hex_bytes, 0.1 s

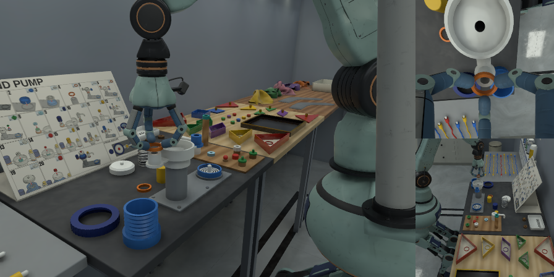R -106 217 590, 0 100 0, 37 0 -93, 30, tips 0 -24 133, 21 11 132, -19 11 133. Base. Camera 376, 1 31 95, 100 -4 0

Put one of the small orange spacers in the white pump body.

80180282B800800800E31800800800800800800800800800800800800
